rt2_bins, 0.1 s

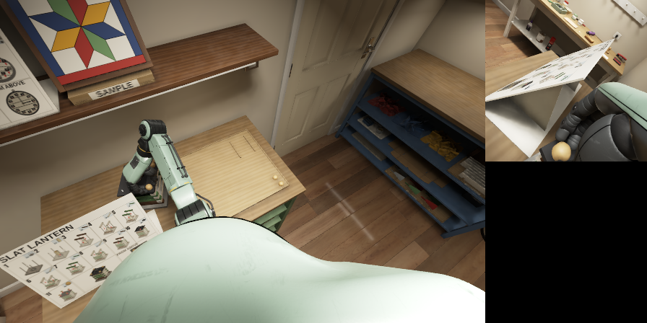R 579 220 190, 0 0 -100, -37 93 0, 25, tips 19 35 149, 30 78 150, 8 78 150, -13 48 79. Base. Camera 96 -23 936, 52 -18 -83, -33 -95 0

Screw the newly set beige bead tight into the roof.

0 128 128 127 127 128 127 222 128 130 128 128 126 128 128 126 128 128 128 128 128 128 128
